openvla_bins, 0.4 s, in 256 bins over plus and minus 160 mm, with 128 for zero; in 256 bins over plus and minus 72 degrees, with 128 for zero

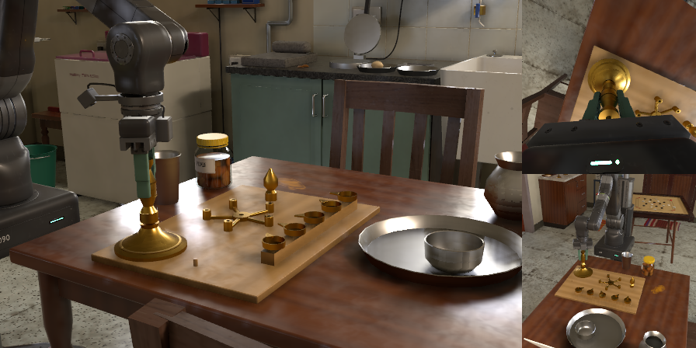R -185 21 1100, 2 96 27, 7 -27 96, 29. Base. Camera 1181, -2 -96 -27

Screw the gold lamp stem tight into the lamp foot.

128 128 128 128 148 134 90 128 128 128
